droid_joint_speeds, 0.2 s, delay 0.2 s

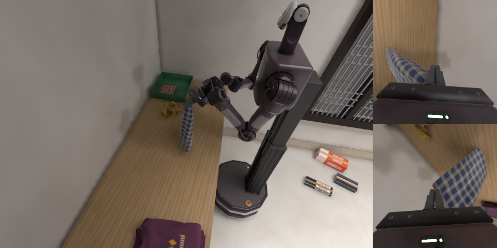R joints 4 20 -52 130 55 -66 -62, 470 -50 384, 77 18 -61, -59 56 -59, 2. L joints 11 -4 -3 129 -67 -102 -26, 511 156 453, 70 11 -70, 71 -5 70, 2. Torso joints 938. Base. Camera 357 987 1145, 12 -70 -70, -98 -20 2

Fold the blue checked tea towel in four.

[1.04, 0.54, -0.71, 0.13, -0.07, -0.89, 0.36, 0.97, -0.11, -0.09, -0.08, 0.11, 0.05, -0.26, -0.10, 1.00, 0.003, 0.000, 0.000, 0.00]
